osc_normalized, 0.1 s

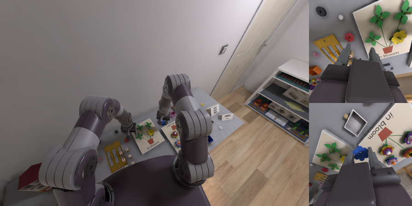R 423 -218 105, -2 0 -100, -45 -89 1, 44. L 399 34 109, 0 -1 -100, -27 -96 1, 58. Base. Head -17 50. Camera 17 -24 872, 61 -19 -77, -30 -96 0

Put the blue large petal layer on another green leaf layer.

[0.093, 0.119, -0.006, -0.003, -0.007, 0.059, 0.08, 0.000, 0.153, 0.004, 0.000, 0.000, 0.000, -0.23, 0.000, 0.000, 0.000, 0.000, 0.000]
